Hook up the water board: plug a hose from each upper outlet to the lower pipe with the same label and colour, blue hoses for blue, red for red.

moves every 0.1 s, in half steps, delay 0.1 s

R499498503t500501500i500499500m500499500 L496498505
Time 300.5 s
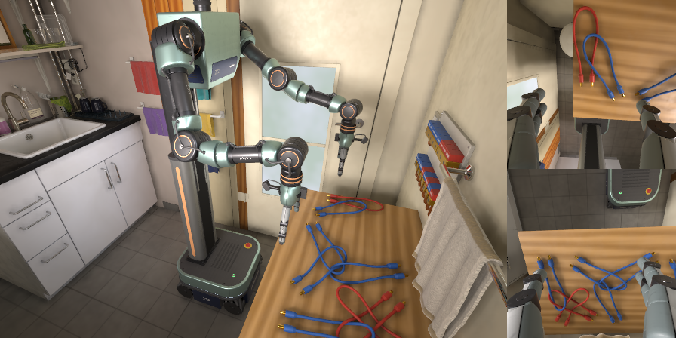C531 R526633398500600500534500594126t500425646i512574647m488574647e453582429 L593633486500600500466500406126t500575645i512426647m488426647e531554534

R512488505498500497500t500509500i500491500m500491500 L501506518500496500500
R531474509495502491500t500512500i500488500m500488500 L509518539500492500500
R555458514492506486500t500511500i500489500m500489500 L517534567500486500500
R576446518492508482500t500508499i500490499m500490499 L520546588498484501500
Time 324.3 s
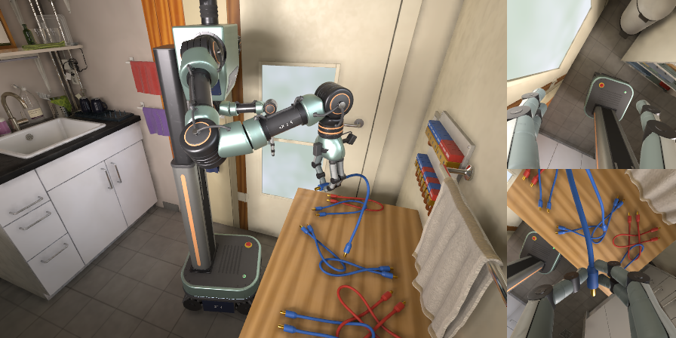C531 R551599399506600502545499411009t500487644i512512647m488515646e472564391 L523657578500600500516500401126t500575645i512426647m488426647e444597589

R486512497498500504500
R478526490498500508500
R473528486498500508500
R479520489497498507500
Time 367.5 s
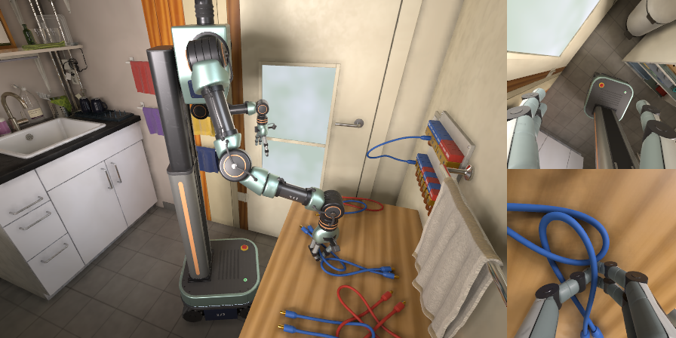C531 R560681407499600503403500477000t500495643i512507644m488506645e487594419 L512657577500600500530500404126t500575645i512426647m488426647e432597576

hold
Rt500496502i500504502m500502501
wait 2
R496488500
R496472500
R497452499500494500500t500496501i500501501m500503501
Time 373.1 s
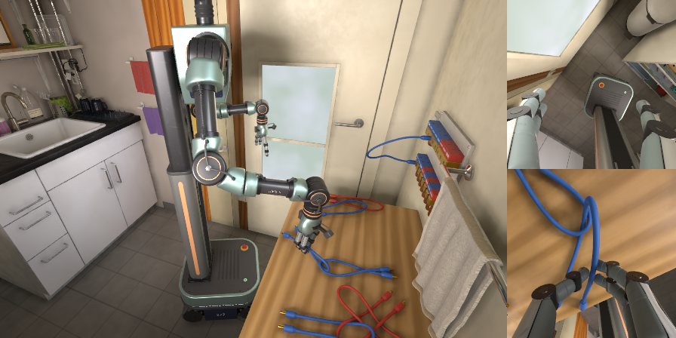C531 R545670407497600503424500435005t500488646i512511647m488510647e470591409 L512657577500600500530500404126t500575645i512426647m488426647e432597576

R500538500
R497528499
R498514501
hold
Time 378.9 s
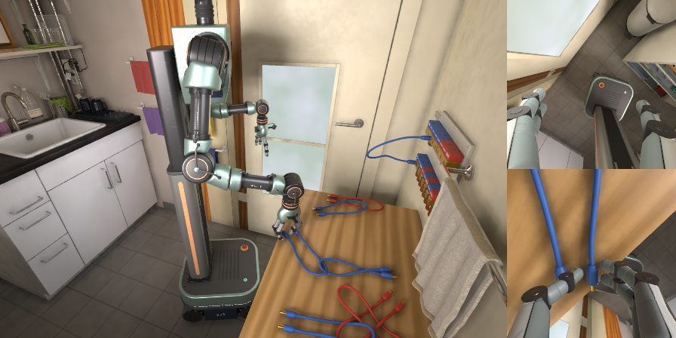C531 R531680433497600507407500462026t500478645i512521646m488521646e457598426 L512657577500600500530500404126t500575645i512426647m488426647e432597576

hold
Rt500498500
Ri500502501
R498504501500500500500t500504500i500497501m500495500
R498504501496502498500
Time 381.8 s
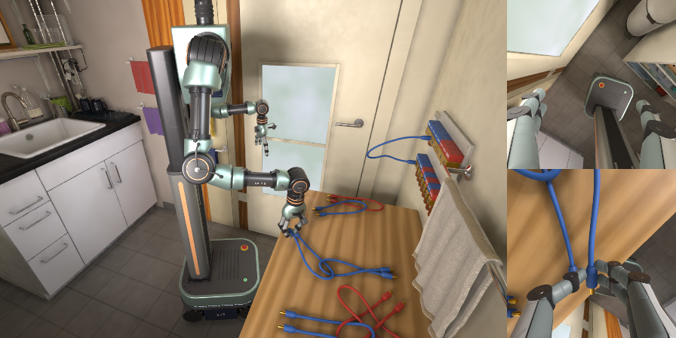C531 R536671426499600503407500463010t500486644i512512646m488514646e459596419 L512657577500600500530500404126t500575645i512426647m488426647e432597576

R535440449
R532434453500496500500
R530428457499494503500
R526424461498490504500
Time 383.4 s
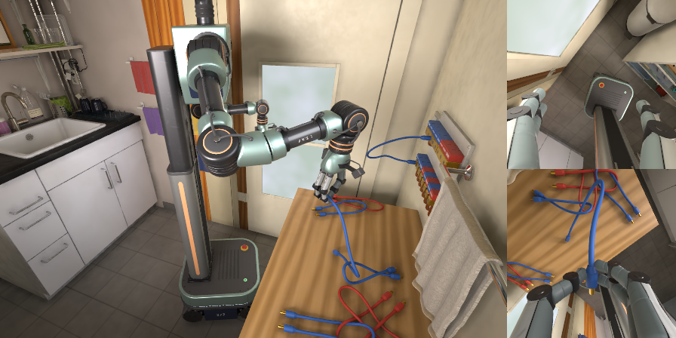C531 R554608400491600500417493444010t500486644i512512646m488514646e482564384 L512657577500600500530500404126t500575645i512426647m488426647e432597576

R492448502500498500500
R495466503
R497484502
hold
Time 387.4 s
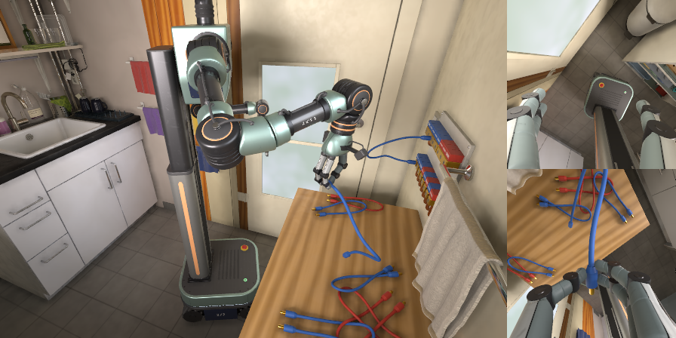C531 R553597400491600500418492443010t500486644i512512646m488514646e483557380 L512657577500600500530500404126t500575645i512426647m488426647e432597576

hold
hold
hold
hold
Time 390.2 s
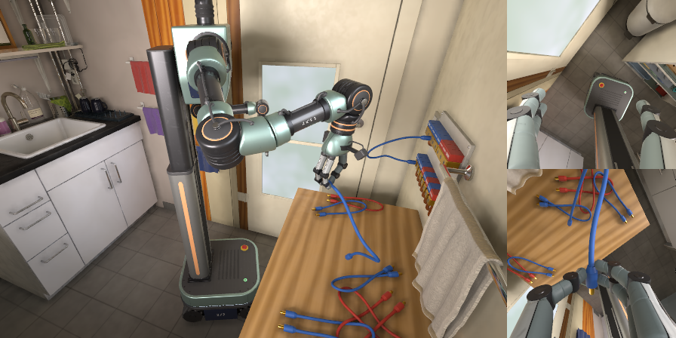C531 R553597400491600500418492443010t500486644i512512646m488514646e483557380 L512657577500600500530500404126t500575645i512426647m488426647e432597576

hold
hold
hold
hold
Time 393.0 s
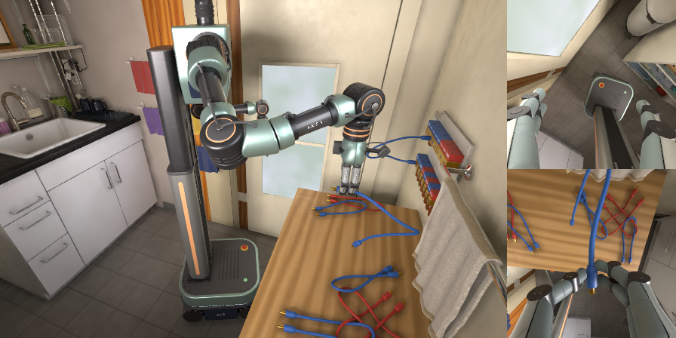C531 R562598392500600500481500402010t500486644i512512646m488514646e485558381 L512657577500600500530500404126t500575645i512426647m488426647e432597576

B500499505
B501495515
B501491530
B502487544
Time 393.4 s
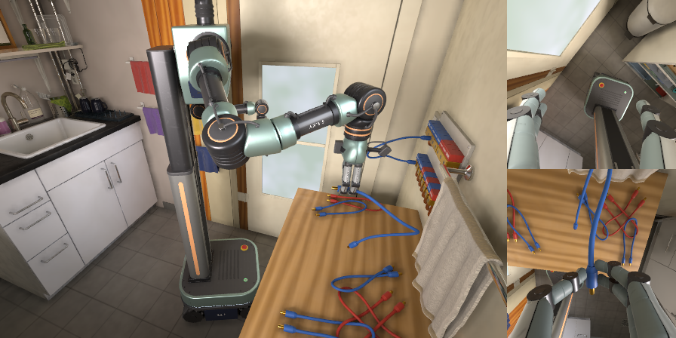C531 R564598394500600500483500402010t500486644i512512646m488514646e488558381 L511657577500600500531500405126t500575645i512426647m488426647e431597575

R500500500 B502484557
B503480566
B504479573
B504478576
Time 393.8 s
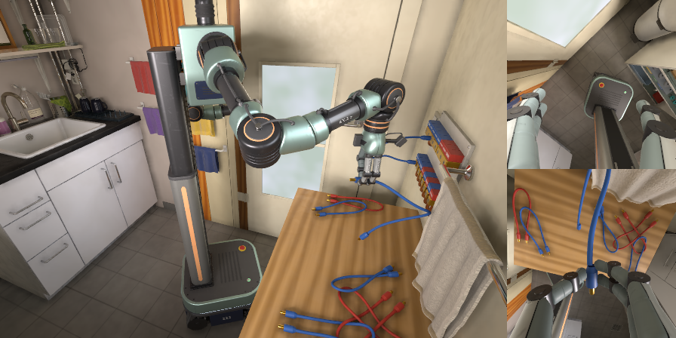C531 R584598409500600500500500400010t500486644i512512646m488514646e515558384 L500657580500600500548500412126t500575645i512426647m488426647e421597562

B504478578
B504478575
B504479571
B503482563
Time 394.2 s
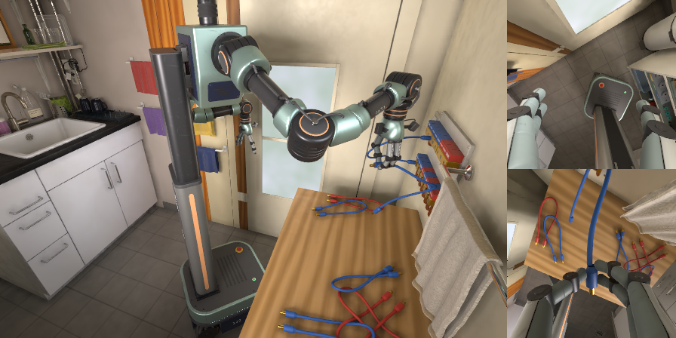C531 R606598432500600500522500402010t500486644i512512646m488514646e543558393 L486657581500600500566500425126t500575645i512426647m488426647e412597546

B502485552
R494496501502500499500 B502489540
B501492526
R496496500 B501497510
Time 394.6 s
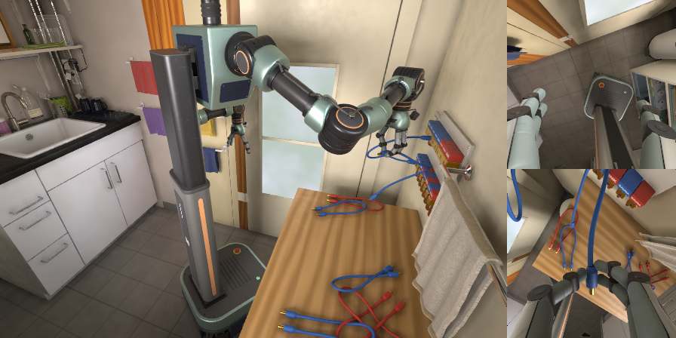C531 R616598449500600500535500406010t500486644i512512646m488514646e558558400 L477657580500600500576500434126t500575645i512426647m488426647e409597537

hold
hold
hold
hold
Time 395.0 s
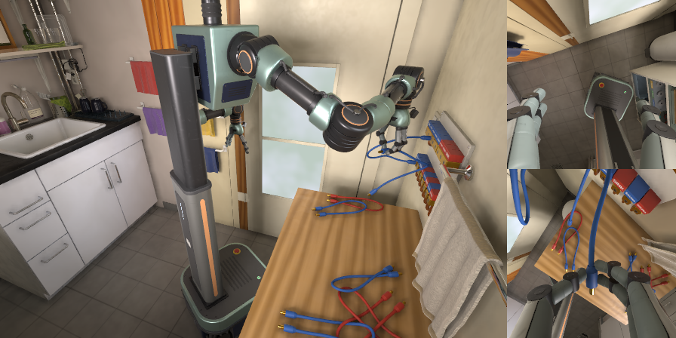C531 R617598451500600500536500407010t500486644i512512646m488514646e558558400 L476657580500600500576500435126t500575645i512426647m488426647e409597537

hold
hold
hold
hold
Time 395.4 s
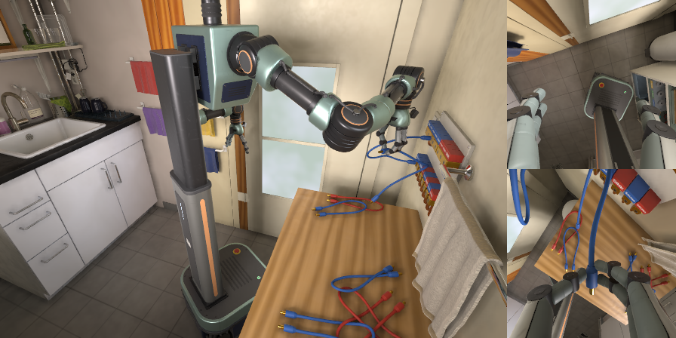C531 R617598450500600500536500407010t500486644i512512646m488514646e558558400 L476657580500600500576500435126t500575645i512426647m488426647e409597537

hold
hold
hold
hold
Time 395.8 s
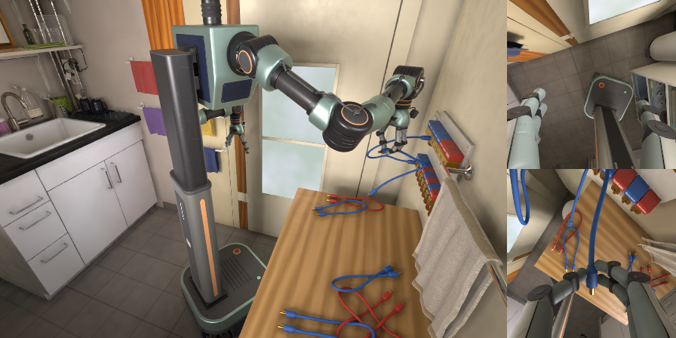C531 R617598451500600500536500407010t500486644i512512646m488514646e558558400 L476657580500600500576500435126t500575645i512426647m488426647e409597537

hold
hold
hold
hold
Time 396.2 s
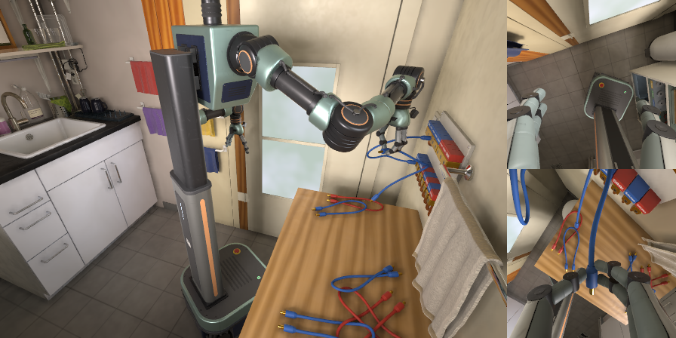C531 R617598451500600500536500407010t500486644i512512646m488514646e558558400 L476657580500600500576500435126t500575645i512426647m488426647e409597537

hold
R497496502500498500500
R498494508502486496500
R502494515503472493500
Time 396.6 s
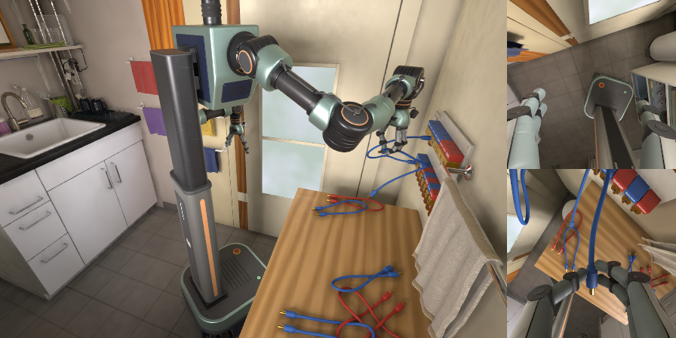C531 R617598451500600500537500407010t500486644i512512646m488514646e558558400 L476657580500600500576500435126t500575645i512426647m488426647e409597537

R504492523507458491500
R505488532508448490500
R507486535508442486500
R508486537510438485500
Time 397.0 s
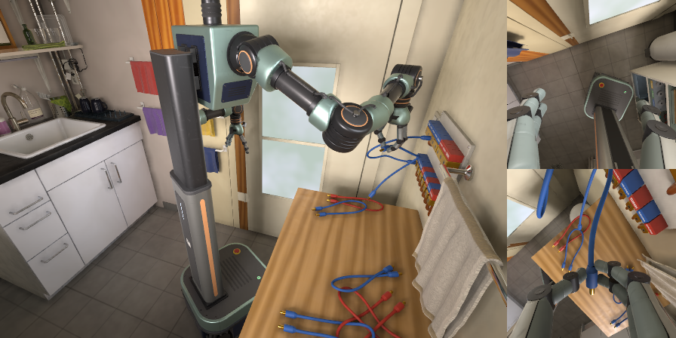C531 R619597456505600506565501424010t500486644i512512646m488514646e559559402 L476657580500600500576500435126t500575645i512426647m488426647e409597537

R510486536509438483500
R513484537509438483500
R515484537509438480500
R516484539509438480500
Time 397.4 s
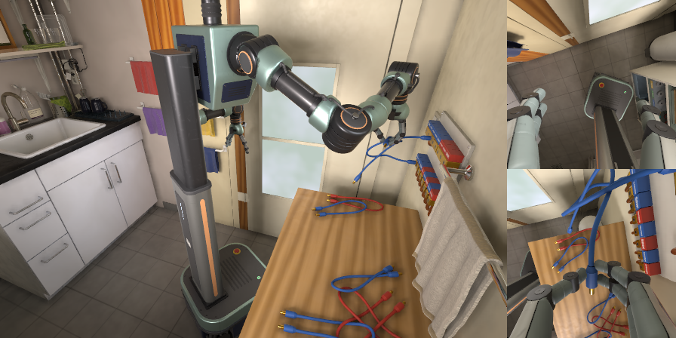C531 R621595463511598514589496454010t500486644i512512646m488514646e559560403 L476657580500600500576500435126t500575645i512426647m488426647e409597537

R520482537511438479500
R523482535513440478500
R528484532513440476500
R533486529513440476500
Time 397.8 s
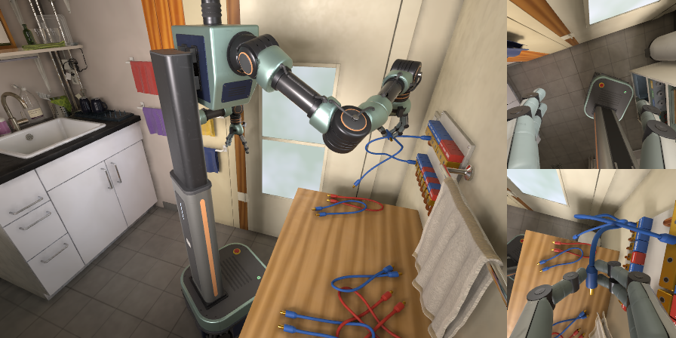C531 R626592471516595527599485496010t500486644i512512646m488514646e560562405 L476657580500600500576500435126t500575645i512426647m488426647e409597537

R536488521512440477500
R533492516511440475500
R524494509506442471500
R516494504502442468500
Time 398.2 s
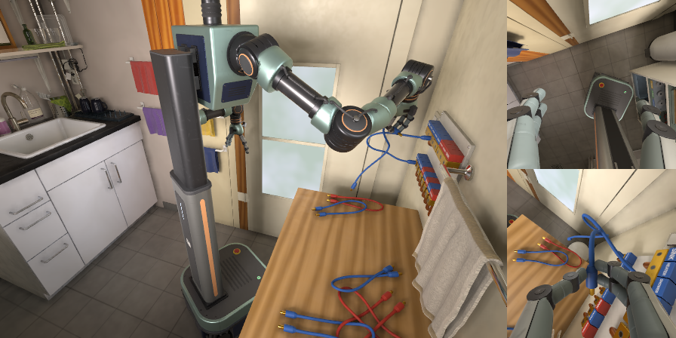C531 R634590475516589542588468534010t500486644i512512646m488514646e562563408 L476657580500600500576500435126t500575645i512426647m488426647e409597537

R513494499497444467500
R517498497494444466500
R533508492494446466500
R549520485495450468500
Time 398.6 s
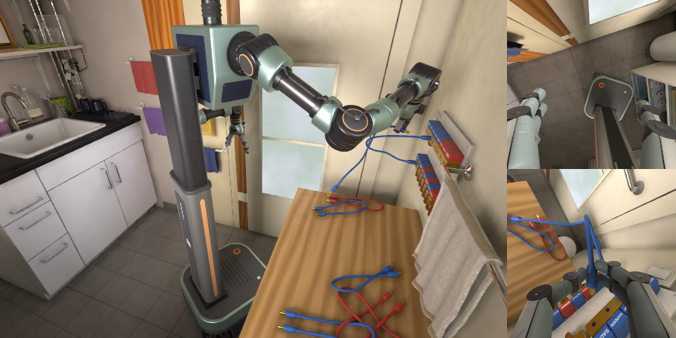C531 R638589476518586548558451565010t500486644i512512646m488514646e562562409 L476657580500600500576500435126t500575645i512426647m488426647e409597537

R559530481495462475500
R554536482495476484500
R538534486496488493500
R523526491498494497500
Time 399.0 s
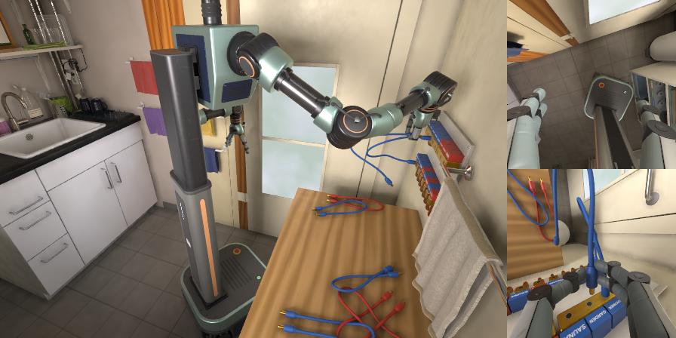C531 R651596472519584550528446580010t500486644i512512646m488514646e566565418 L477657580500600500576500435126t500575645i512426647m488426647e409597537

R510512497
R499502498
hold
hold
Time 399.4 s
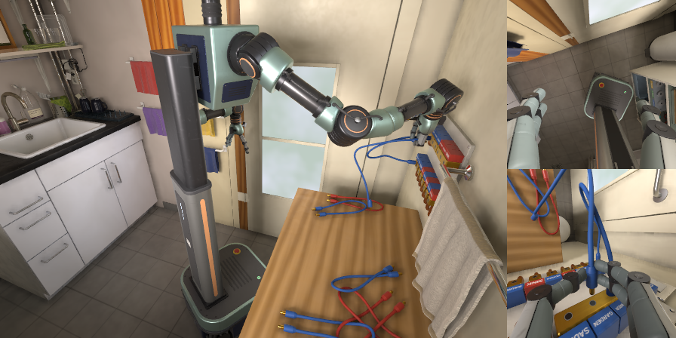C531 R653600471519584550526447580010t500486644i512512646m488514646e567565420 L476657580500600500576500435126t500575645i512426647m488426647e409597537

R498496501498500501500
hold
hold
hold
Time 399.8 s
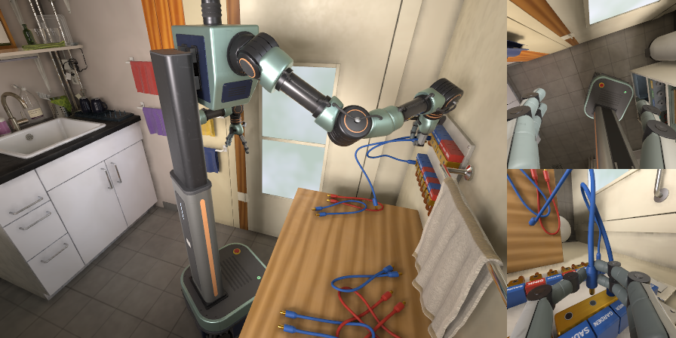C531 R653599471518585550526447581010t500486644i512512646m488514646e567565421 L476657580500600500576500435126t500575645i512426647m488426647e409597537

hold
hold
hold
hold
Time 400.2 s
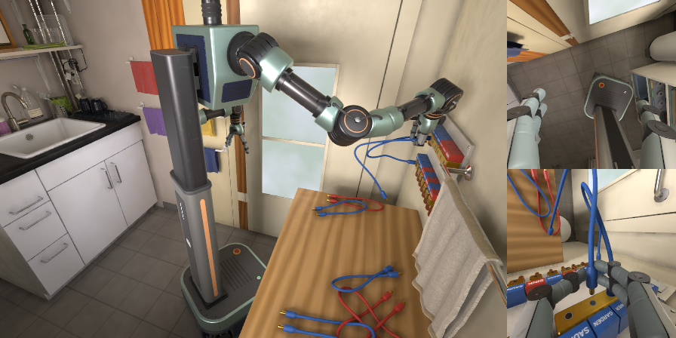C531 R653599471518585549526447581010t500486644i512512646m488514646e567565421 L476657580500600500576500435126t500575645i512426647m488426647e409597537

hold
hold
hold
hold
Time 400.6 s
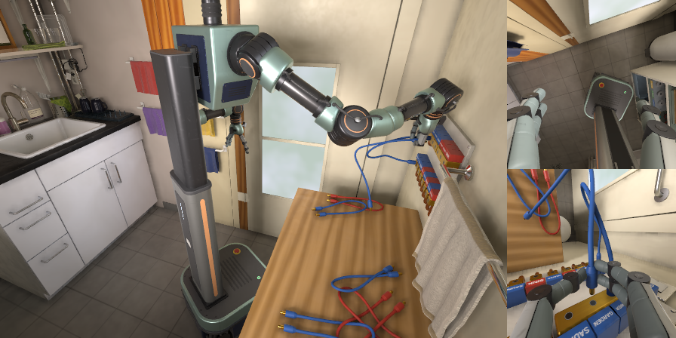C531 R653599471518585549526447581010t500486644i512512646m488514646e567565421 L476657580500600500576500435126t500575645i512426647m488426647e409597537

hold
hold
R496498500
R500498500
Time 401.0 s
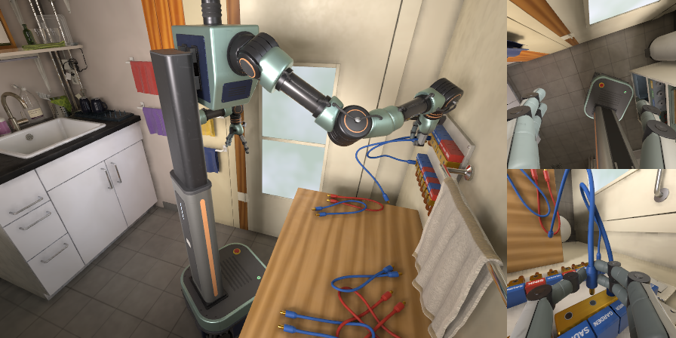C531 R653599471518585549526447581010t500486644i512512646m488514646e567565421 L476657580500600500576500435126t500575645i512426647m488426647e409597537

R508496498
R516496495
R518496494
R516496495
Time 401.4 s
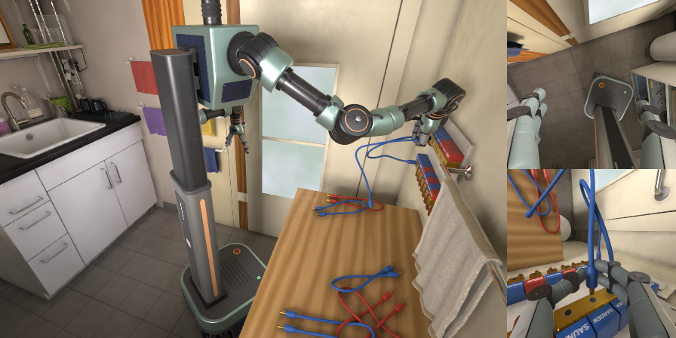C531 R655600470518585549526447581010t500486644i512512646m488514646e569565423 L476657580500600500576500435126t500575645i512426647m488426647e409597537

R513496495
R511498496
R511496496
R515498494499502498500
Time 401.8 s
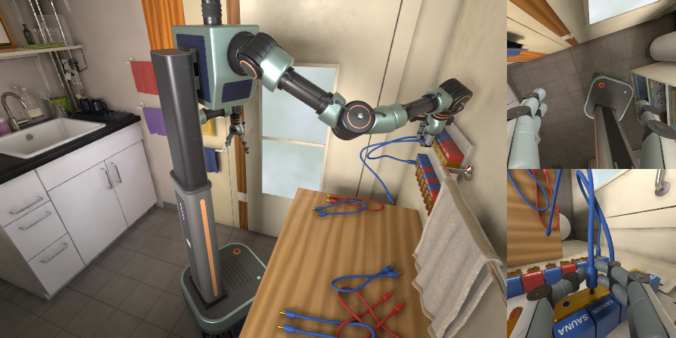C531 R659600469518585550526447581010t500486644i512512646m488514646e571563426 L476657580500600500576500435126t500575645i512426647m488426647e409597537

R522496489498504497500
R528498488
R528498488498502497500
R530498487499504494500
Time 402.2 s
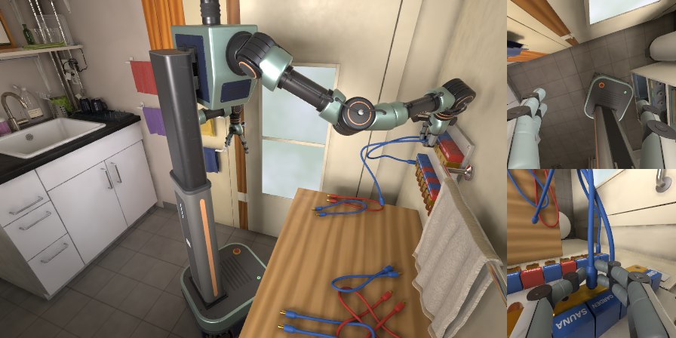C531 R661600469518585549527448581010t500486644i512512646m488514646e574561430 L476657580500600500576500435126t500575645i512426647m488426647e409597537

R535498484
R535500484
R530498487
R522498489
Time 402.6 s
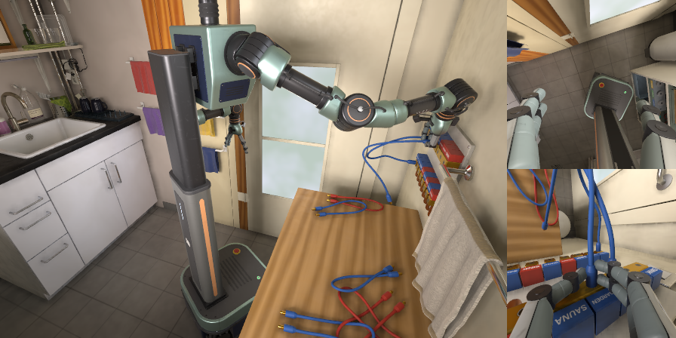C531 R662600468519585549526447581010t500486644i512512646m488513646e574560431 L475657580501600500576500435126t500575645i512426647m488426647e409597537

R510498494499500498500
R501496497501500502500
R495496499501498502500
R490496499501498502500
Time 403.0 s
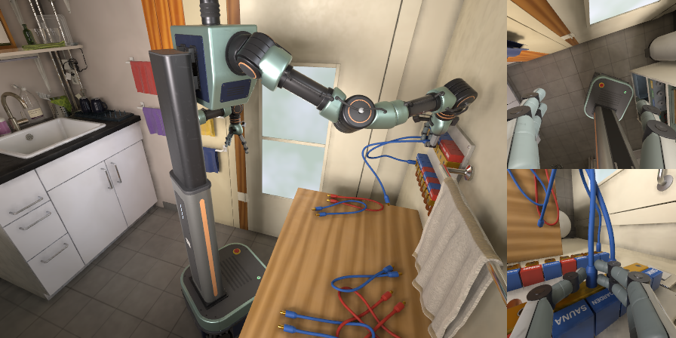C531 R662600468519585549526448581010t500486644i512512646m488514646e574561429 L476657580500600500576500435126t500575645i512426647m488426647e409597537

hold
hold
hold
hold
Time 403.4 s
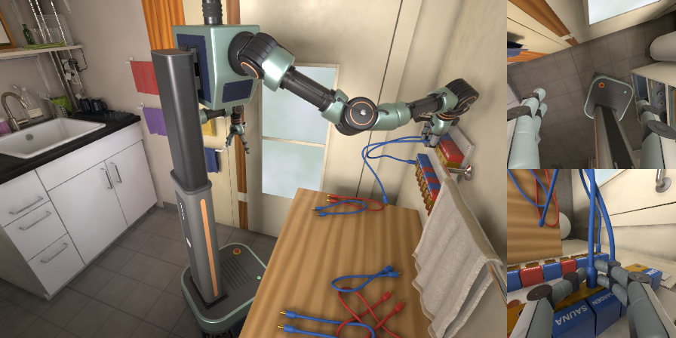C531 R662600468518585550526447581010t500486644i512512646m488514646e573561428 L477657580500600500576500435126t500575645i512426647m488426647e409597537

hold
hold
hold
R491496501
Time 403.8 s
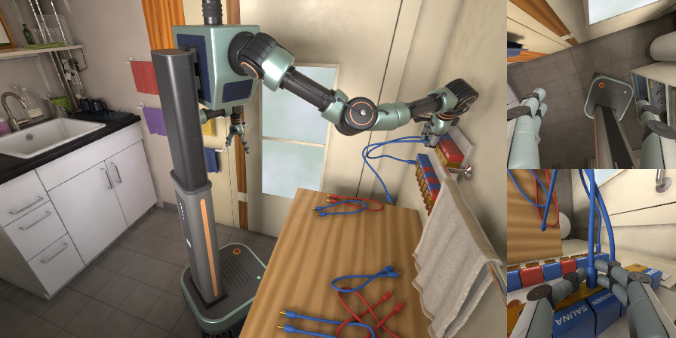C531 R662600468518585550526447581010t500486644i512512646m488514646e573561428 L477657580500600500576500435126t500575645i512426647m488426647e409597537

hold
hold
hold
hold
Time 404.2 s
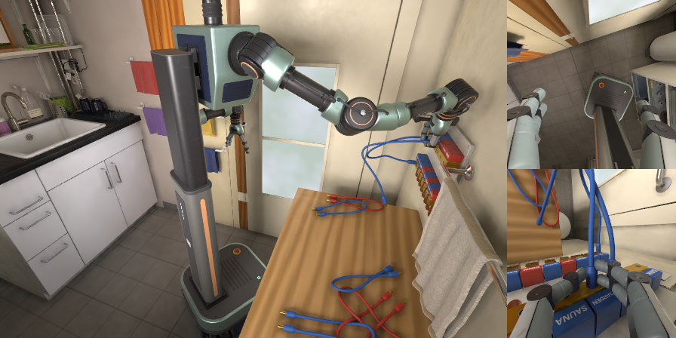C531 R662600468518585550526447581010t500486644i512512646m488514646e573561428 L477657580500600500576500435126t500575645i512426647m488426647e409597537

hold
hold
hold
hold
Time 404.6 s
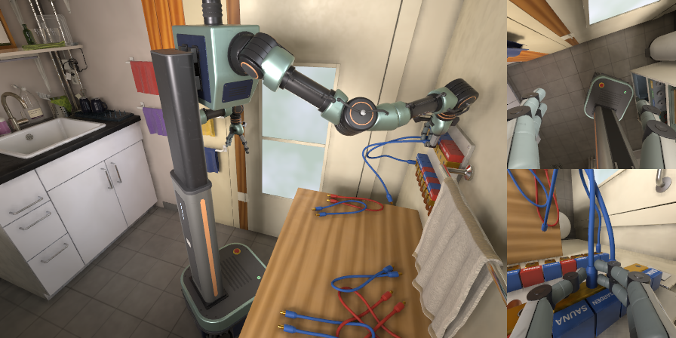C531 R662600468518585549526447581010t500486644i512512646m488514646e573561428 L477657580500600500576500435126t500575645i512426647m488426647e409597537

hold
hold
hold
hold
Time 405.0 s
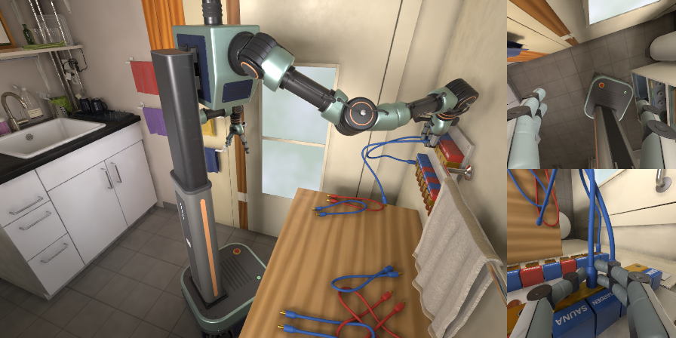C531 R662600468518585549526447581010t500486644i512512646m488514646e573561428 L477657580500600500576500435126t500575645i512426647m488426647e409597537

hold
hold
hold
hold
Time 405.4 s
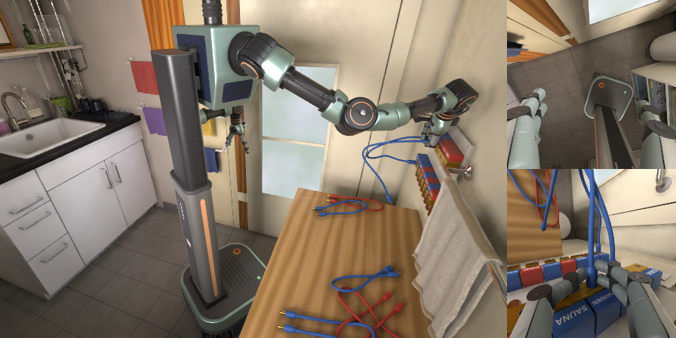C531 R662600468518585549526447581010t500486644i512512646m488514646e573561428 L477657580500600500576500435126t500575645i512426647m488426647e409597537

hold
hold
hold
hold
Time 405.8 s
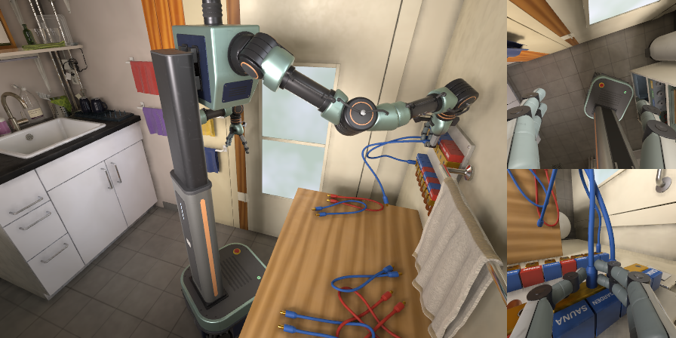C531 R662600468518585549526447581010t500486644i512512646m488514646e573561428 L477657580500600500576500435126t500575645i512426647m488426647e409597537

hold
hold
hold
hold
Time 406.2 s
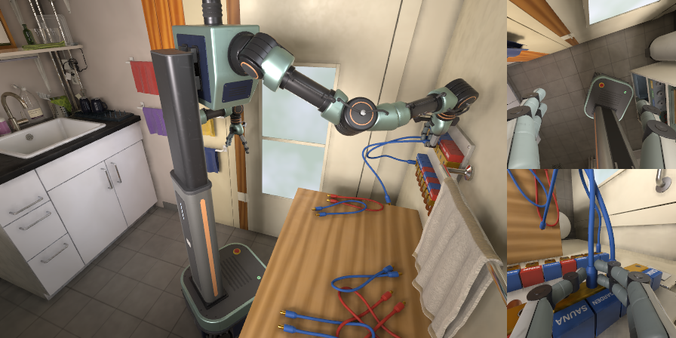C531 R662600468518585549526447581010t500486644i512512646m488514646e573561428 L477657580500600500576500435126t500575645i512426647m488426647e409597537

hold
hold
hold
hold
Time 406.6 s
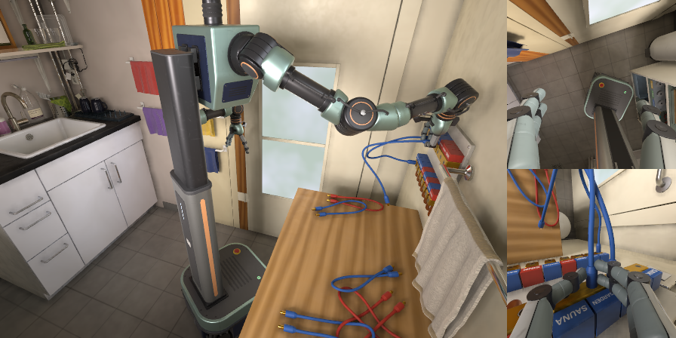C531 R662600468518585549526447581010t500486644i512512646m488514646e573561428 L477657580500600500576500435126t500575645i512426647m488426647e409597537

hold
hold
hold
hold
